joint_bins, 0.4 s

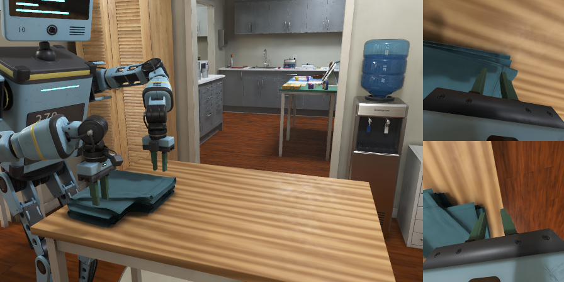R joints 88 30 -60 75 66 -101 27, 587 -237 127, -1 0 -100, 18 -98 0, 31. L joints 122 14 -123 79 -72 64 -22, 547 91 106, 0 1 -100, 98 18 0, 30. Torso joints 455. Base. Camera 1311 -843 551, -48 83 -28, 87 49 -1

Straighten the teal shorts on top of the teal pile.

128 128 128 128 128 128 128 73 121 121 126 101 136 130 109 69 128 128 128 128
